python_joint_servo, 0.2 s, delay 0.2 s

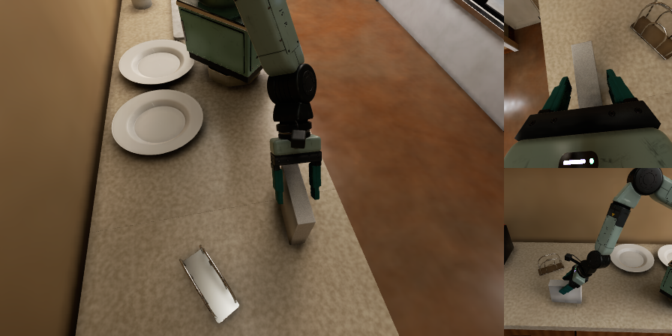R joints -34 58 26 103 -137 31 -48, 396 455 113, 50 45 -74, 67 -75 0, 67. Camera 680 519 615, -47 -30 -83, -55 83 1
arm.servo_j([-0.601, 1.012, 0.449, 1.797, -2.397, 0.538, -0.844])
arm.gripper.move(0.067)

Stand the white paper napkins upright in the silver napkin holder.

arm.servo_j([-0.600, 1.013, 0.449, 1.798, -2.398, 0.538, -0.844])
arm.gripper.move(0.027)
